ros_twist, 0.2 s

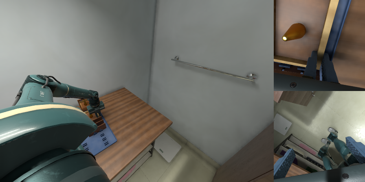R 370 -278 420, -1 -1 -100, -76 -65 1, 110. L 313 627 24, 0 0 -100, 97 -25 0, 11. Base. Head 40 34. Camera 97 57 624, 63 53 -56, 64 -77 0

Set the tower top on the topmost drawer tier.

right_twist: {linear: {x: 0.000, y: 0.000, z: 0.000}, angular: {x: 0.00, y: 0.00, z: 0.00}}
right_gripper: {position: 0.110}
left_twist: {linear: {x: 0.000, y: 0.001, z: 0.074}, angular: {x: 0.00, y: 0.00, z: 0.00}}
left_gripper: {position: 0.000}
cmd_vel: {linear: {x: 0.000, y: 0.000}, angular: {z: 0.00}}
head: {pan: 0.00, tilt: 0.00}
